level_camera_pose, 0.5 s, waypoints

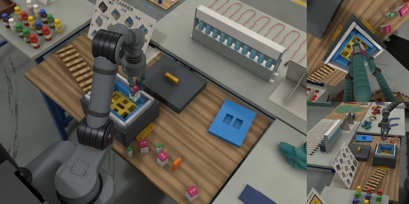R -64 1110 881, 0 100 0, 67 0 -75, 42. Base. Camera 1345, 1 81 59, 100 -2 0
R484778470500600500567500425042 B500500500

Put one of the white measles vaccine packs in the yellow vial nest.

R481777470500600500565500424040
